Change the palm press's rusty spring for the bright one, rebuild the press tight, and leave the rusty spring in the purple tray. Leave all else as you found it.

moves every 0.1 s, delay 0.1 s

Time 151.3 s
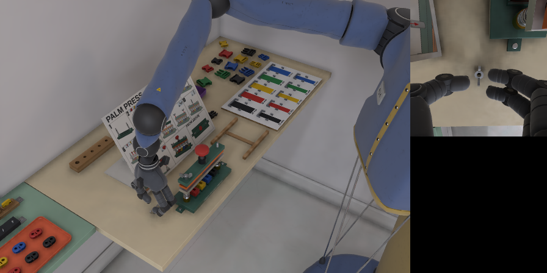C541 R457783491500600500577500437026t500475658i515523660m485523660e505645576

R501515499
R501511499
R501506499
R501504499
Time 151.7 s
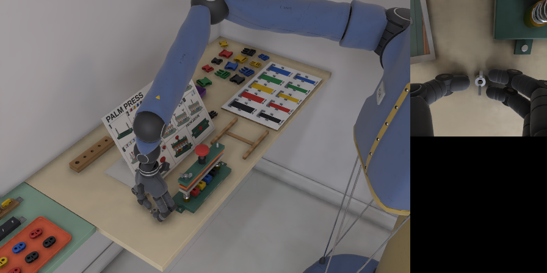C541 R457789491500600500578500437026t500475658i515523660m485523660e504650576

hold
hold
Rt500505500i500495500m500495500
hold
hold
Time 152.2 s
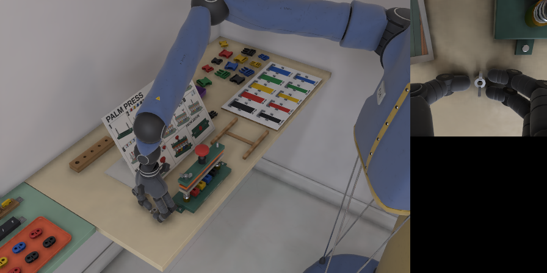C541 R457790491500600500578500437024t500476658i515523660m485523660e504651576

Rt500503500i500496500m500495500
Ri500496501
Rt500503501i500496501m500496501
Rt500503501i500496501m500496501
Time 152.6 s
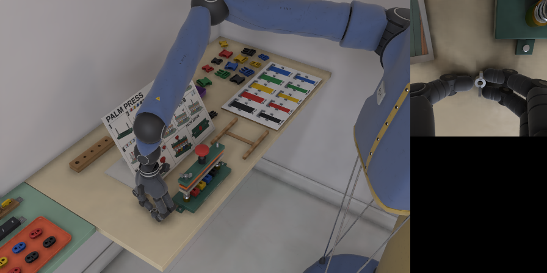C541 R457790491500600500578500437012t500481658i515516660m485516660e504651576

Rt500504500i500495500m500495500
Rt500501500i500495500m500495500
Rt500500499i500499499m500499499
Rt500502499i500499499m500499499
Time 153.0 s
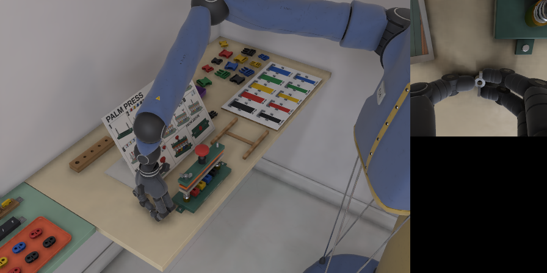C541 R457790491500600500578500437008t500483659i515513660m485512660e504651576

Rt500503498
Ri500498499m500498499
Rt500503499
hold
hold
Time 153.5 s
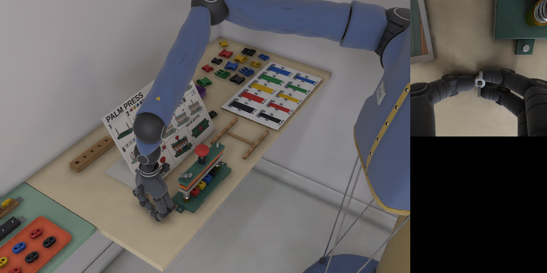C541 R457790491500600500578500437007t500483658i515513660m485513660e504651576

R501495499
R502488499e501492501
R503479497e501487499
R506471494e502483500
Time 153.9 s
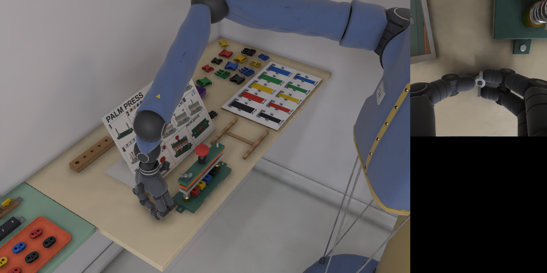C541 R457787491500600500578500437007t500484658i515513660m485513660e505649576

R512462490e503480500
R518455489e505474502
R523451490500499500500e506471504
R527452494e508470509
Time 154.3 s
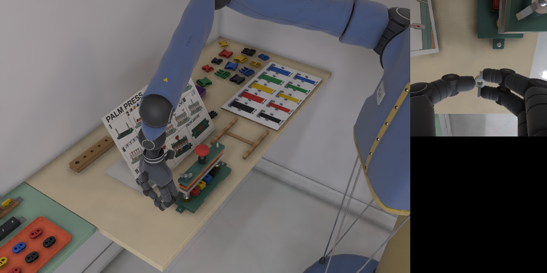C541 R462770488499600499578501437007t500484658i515513660m485513660e506639577

R530455500500499499500
R532457506
R535460513501499499500
R536463518501498499500
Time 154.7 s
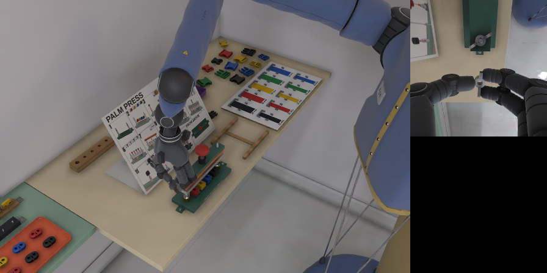C541 R475751489498600499579501438007t500484658i515513660m485513660e511626584

R537468524e516479532
R536472529e518481536
R535478535500499498500e520486540
R534485539
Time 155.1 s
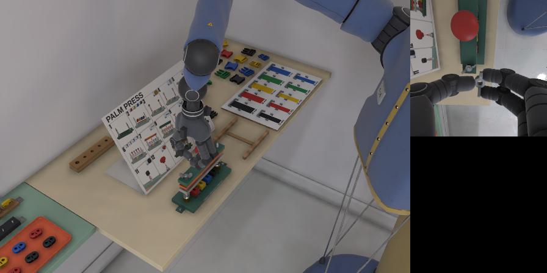C541 R490738500498600499580501440007t500484658i515513660m485513660e518616597

R532492543501499499500
R528500545501499499500
R522511544e519509542
R516522541500499499500e516515538
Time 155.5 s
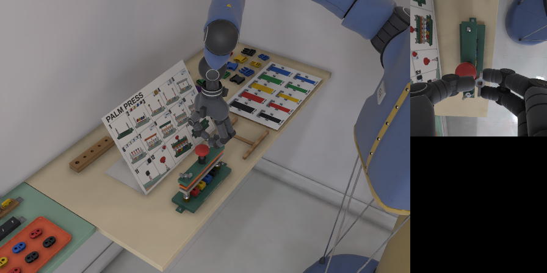C541 R503736519499600499581501441007t500484658i515513660m485513660e527614617

R508529532
R503531523501499499500
R499525514
R499517507
